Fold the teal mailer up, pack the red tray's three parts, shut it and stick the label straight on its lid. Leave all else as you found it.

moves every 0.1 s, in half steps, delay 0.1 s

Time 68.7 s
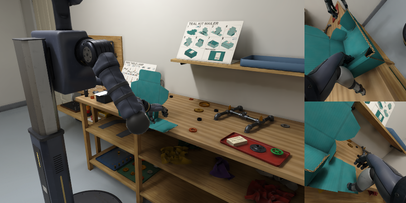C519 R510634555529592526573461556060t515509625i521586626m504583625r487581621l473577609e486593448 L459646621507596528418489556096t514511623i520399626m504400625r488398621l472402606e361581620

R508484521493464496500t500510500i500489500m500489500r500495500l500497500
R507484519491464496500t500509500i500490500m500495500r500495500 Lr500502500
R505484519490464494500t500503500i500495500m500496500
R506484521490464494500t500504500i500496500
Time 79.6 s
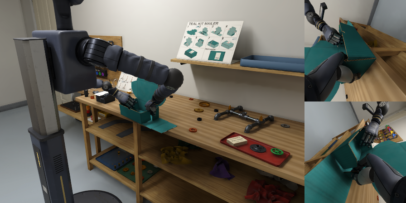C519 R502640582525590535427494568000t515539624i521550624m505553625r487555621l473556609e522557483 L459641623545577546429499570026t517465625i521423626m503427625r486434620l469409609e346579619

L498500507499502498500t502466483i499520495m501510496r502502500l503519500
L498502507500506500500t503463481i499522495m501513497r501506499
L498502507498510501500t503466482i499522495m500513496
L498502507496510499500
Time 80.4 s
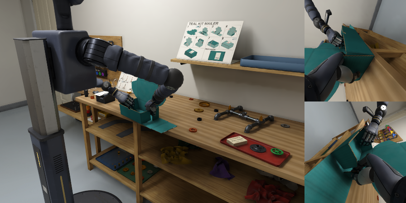C519 R502640582525590535427494568000t515539624i521550624m505553625r487555621l472556609e522557483 L458641624553577537436507576021t518461624i521424626m503427625r487431621l473429609e347573624

L497494503483498484500
L497492503483500482500
L497490503483500482500
L497492503485500483500
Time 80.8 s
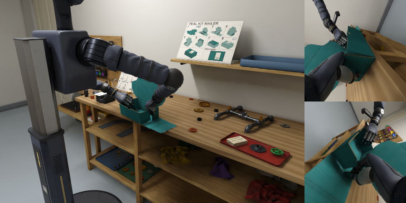C519 R501639582525590535427494568000t515539624i521550624m505553625r487555621l472556609e523557483 L458641625559575529436522574020t516462624i521426626m503427625r487429622l473429609e344578619

R504508499 L499492504490500486500t505468483i499518495m501513496r500511496l500502500
hold
hold
hold
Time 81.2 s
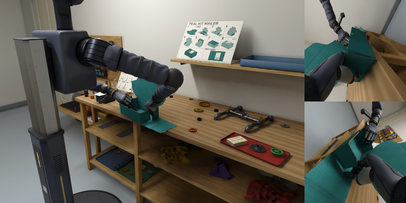C519 R502639582525590535427494568000t515539624i521550624m505553625r487555621l472556609e522557483 L458641625563574525437528573021t515462624i521427625m504427626r487428622l473428609e343582615

Rt509531485i498481490r501493497l501498500 L501496502502500499500t507467483r501511497
L502498499509500504500
L504500499518500512500e512460536
L503502497523500516500
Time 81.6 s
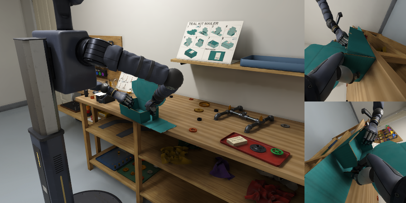C519 R502640582525590535427494568000t515539624i521550624m505553625r487555621l473557610e522557483 L458641625559575529437522574020t517462624i521426625m504427626r487429622l473430609e343580617

L503502497521498515500
L501502498513498511500t504468484i500518496m500511496l500499500
L498500501501498502500
L497500503492498492500
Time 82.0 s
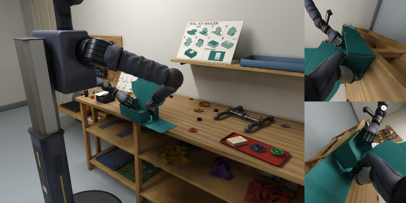C519 R502640582525590535427494568000t515539624i521550624m505553625r487555621l473557610e522557484 L458641625552577538435506576019t519462624i520427625m504429625r487433621l473431609e348570626

L497498505486498485500
L497496505481500483500
L499494504481500483500
L500492506483498482500
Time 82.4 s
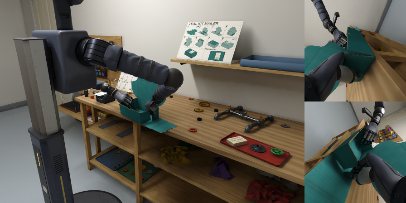C519 R502640582525590535427494568000t515539624i521550624m505553625r487555621l473556610e522557483 L458641624559575529437521575020t518462624i521427625m504428625r487430621l473430609e345576621

L499492504485498483500
L499492504487498485500i499516496r500511496l500502500
hold
hold
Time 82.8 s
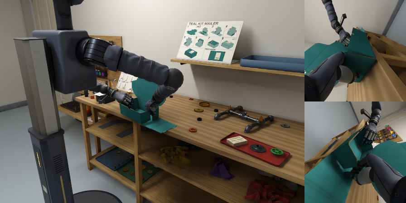C519 R502639582525590535427494568000t515539624i521550624m505553625r487554621l473556610e522557483 L458640624564573523438531572020t516463624i522427625m504427625r487428622l473428609e343582615

hold
L501496504504498499500
L502496501510498506500
L504500499518500514500
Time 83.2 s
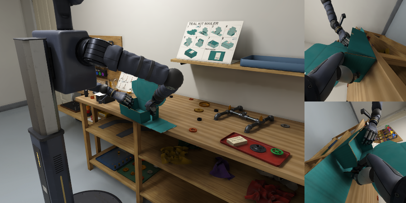C519 R502640582525590535427494568000t515539624i521550624m505553625r487555621l473556610e522557483 L458640624563574525438528573020t517462624i522427625m504427625r487428622l473428610e343582616

L506502498524500518500
L504504499523498516500e534430557
L502504499516498514500t504468484m501510497l500499500
L498502501503498503500e517468522
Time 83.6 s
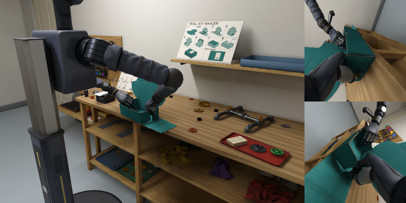C519 R502640582525590535427494568000t515539624i521550624m505553625r487555621l473556610e522557484 L458641625553576537436508576019t520462624i521427625m503430624r487433620l473431609e348571626

L498498501492498494500e490508494
Rt510530485m500493496r502493496l500497499 L497498503484498486500
L497496505480498481500
L497494505478498479500
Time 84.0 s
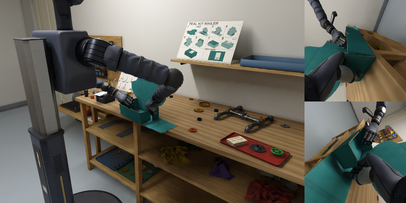C519 R502640582525590535427494568000t516539624i521550624m505553625r488554620l473556609e523557483 L458640624557576531436517575019t519462624i521427625m504429625r487432620l473430609e347571625

L497492505478498479500
Rr500494497 L499492504483498482500t504468484r501510496l500501500
L500492506487498485500
hold
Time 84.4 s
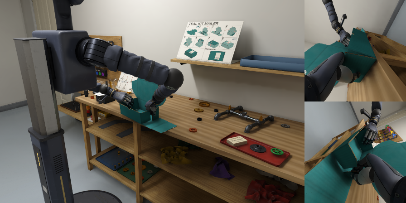C519 R502640582525590535427494568000t516539624i521550624m504553625r488554620l473556609e522557483 L458640624565573523439532572020t517462624i522428625m504428626r487428621l473428610e343582616

L501492504493498491500
L501492502
Lt507468484i499514497r500511496l500503499
hold
hold
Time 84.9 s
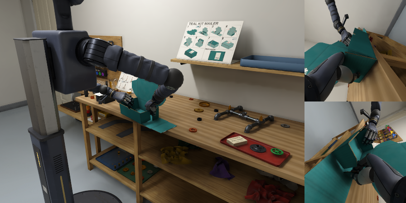C519 R502639582525590535427494568000t516539624i521550624m504553625r488554620l473556609e523557483 L458640625566572521439535571020t516462624i522428625m504427626r487427621l473426609e342583615

L502494501502500499500t507473487i499511497m500510496r500510496l500504500
L502496501509500504500t507476490i499509498r501510497
L504498499515500510500t507479491i499508498m500509496r501509497e506468529
L503502497519498516500t505481493m500509497r501508498
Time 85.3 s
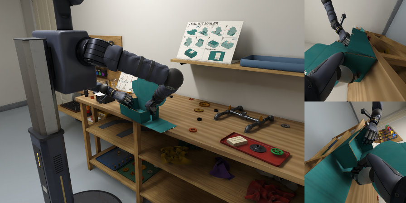C519 R502640582525590535427494568000t516539624i521550624m504553625r488554620l473556609e523557483 L458640625564573524438530573020t517462624i521427625m504427626r487427621l473427609e343581617

L505504496521498517500t503482493i500508498m500508497
L503506497521498517500t502483493i500508499m500507498
L501504496517500516500t501483493i500507499m500506498e542432546
L499504496514500513500t499487495i500503500m500503499r500502500
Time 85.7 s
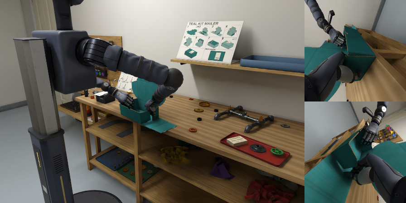C519 R502640582525590535427494568000t516539624i521550624m504553625r488555620l473556609e522557484 L459641625553576537436508576020t520462624i521427625m504429624r487433619l473430609e349568627

L499506498511498509500t498489496
Lt498488496i500505500
Lt498486495i500507499r500501500
Lt499485495i501509499m500504500r500502500
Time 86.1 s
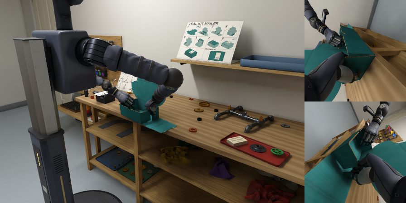C519 R502640582525590535427494568000t516539624i521550624m504553625r488555620l473556609e522557484 L458641624550576542435501576020t520462624i521425625m504429624r487433620l473430609e351565630

Lt499484494
L499506502t500476489i500513497m501507498r500503499l499501500
L499508504t501468484i500517496m501509497r501505499
L499512504i500517496l500502500
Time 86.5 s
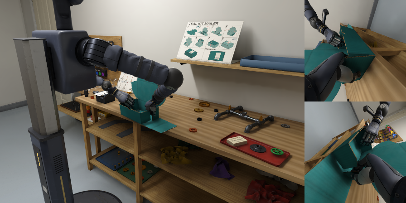C519 R502640582525590535427494568000t516539624i521550624m504553625r488555620l473556609e522557484 L458641625550576542435501576018t519461624i521426625m504430624r487434620l473430609e351565630

L497514503501502502500i500517496l500501500
L497518505r500505499
L497520505l500499500
L495522505499500504500
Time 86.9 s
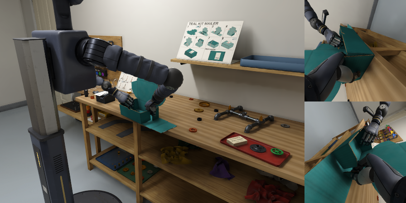C519 R502639582525590535427494568000t516539624i521550624m504553625r488555620l473556609e522557484 L458641625551575541436501577017t519460624i521427625m504430624r487434620l473431609e352563631

Le514492506
L497524505t501467481i499518495m501508498r501502501
Rt509530485i498480489m500493497r501494497l501496499
hold
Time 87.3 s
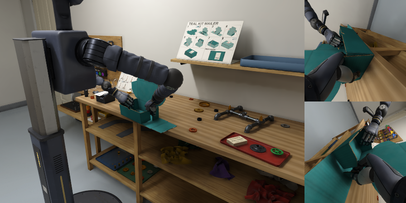C519 R502639582525590535427494568000t516539624i521550624m504553625r488555620l473556609e522557484 L458641625551575541436501577016t518459623i520427625m503430624r487433621l473430609e354561632

L497522505
hold
hold
Rt509527487i499483491m500494497r500495497 L499522504500500506500t502471485i501517497m501508499r500502499l500501500
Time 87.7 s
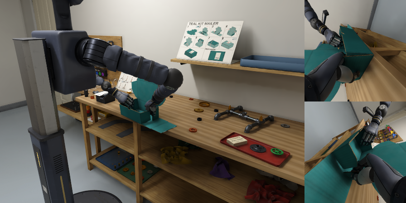C519 R501640582525590535427494568000t515539624i521550624m504553625r488555620l473556610e522557484 L458642625551575541436502577016t518459623i520426624m503429624r487432621l473430609e354561632

R504506499499502502500t508523490i499485492m500496498r500496498 Lt501476488i501515497m501507499
R506506498t507520492i499487493m500497498 Lt500479490i501513498m501506499
R506504500497502505500t506517493i500488494m501498499r500497498l501497499 Lt500482492i501511498m501505499r501502500l500499500
Rt506516494i501489495 L499524504t500483493r501501500
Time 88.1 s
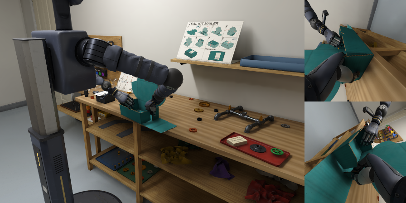C519 R501640582524591534427494568000t515539624i518550624m503553625r488555620l472556610e523557484 L458642625551576541437501577017t517459623i520426625m503429624r487432621l473431609e354561632

Rt506515495 L499526504t500484494i501510499m501504500
Rt505514495i498490495m500498499r501498499 Lt500485494i501509499
Ri497491496l500497499 L497528505t500486494
Rt505514495m500499500 Lt500486495i501509499
Rr500499499 Lt500487495r500501500
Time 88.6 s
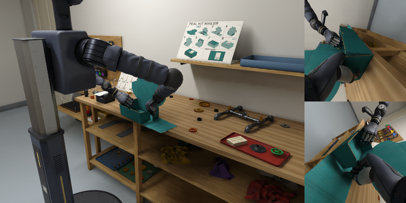C519 R502639582523591534427494568000t515538624i522550624m504553625r488556620l473557610e523557484 L458642625551576541436502577018t517460623i520425625m504428625r488432621l473430609e354561632

Rt505513496 L499528504
Li501509499m500504499
Ri500491496r500499500
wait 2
Lt501489496i500494500m500496500r500496500l499495500
Li499493500r501496500
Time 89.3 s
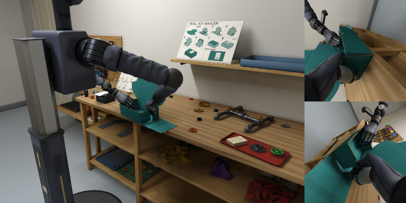C519 R502639582523591534427494568000t515538624i521550624m504554626r488556620l473557610e522557484 L458642625551576540436501577018t516460623i520425625m503428625r487431621l473430609e355561632

Li499493500m501496499r501496499
Li499493500m501496500r501496499
Li500495500m501495500
Li501500500r499498500
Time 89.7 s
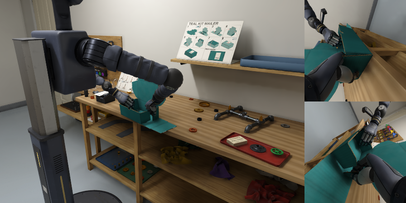C519 R502639582523591534427493568000t515538624i521550624m504554626r488556620l473557610e523557484 L458643625549577541436500576025t515458622i519415625m504420625r488425621l472425609e355561632

hold
Li501504500m499505500r499503501
Lt502491497i500505500r499503501
Li500507500r499503501
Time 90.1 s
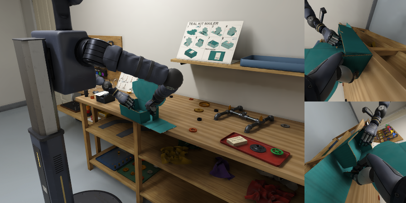C519 R502639581523591534427493568000t515538624i521550624m504554626r488556620l473557610e523557484 L458643626548578541435500576025t515457622i520415625m504419625r487424621l472425609e355561632

Li500507500m499505500r500504501
hold
Li499503499r501504499
hold
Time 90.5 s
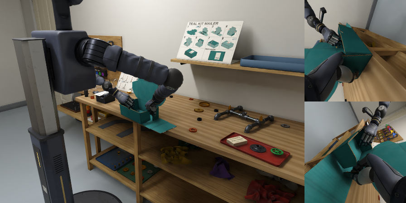C519 R502639581523591534427493568000t515538624i521550624m504554626r488556620l473557610e523557484 L458643626548578541435500576021t515457622i520420625m502423625r487427622l472425609e355561632

L499524498
L499526498
L498530499e502512493
L498534499i501497501m501497500r500498500e499520490
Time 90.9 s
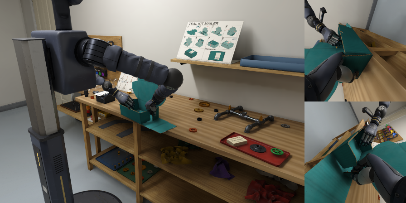C519 R502639581523591534427494568000t515538624i521550624m504554626r488556620l473557610e523557484 L458643625548578541435500576020t514457622i519420624m502423625r487427622l472425609e355561632

L498538499i502496501m502496500r501497499e501524489
L498540499i502495500m502496499r501497499e499526488
Li502495500m502498499
L497540497i501497500m501500499r500501500
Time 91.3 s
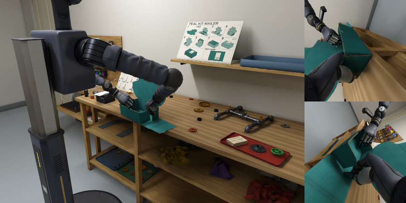C519 R502639581523591534427493568000t515538624i521550624m504554626r488556620l473557610e522557484 L458644626547578540435500576025t514457622i521415625m504419625r488424621l472425609e356562632

Li499501500m499503500r500504500
hold
Rm500498499r500499500l500497499
hold
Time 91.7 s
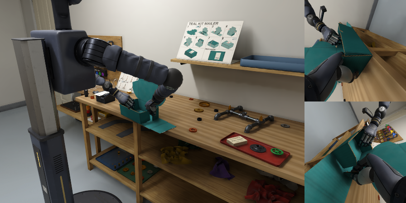C519 R502639581523591534427493568000t515538624i521550624m504554626r488556620l473557610e522557484 L458644626547579540435500576025t514457622i520415625m504420624r488425621l472425609e356562632

hold
L497536497t501508502i501506501m501499501r500499501l501506500
L497534497505506495500
L498528499505508495500l500506500
L496524499t501497499i500503500m500502500l500492500
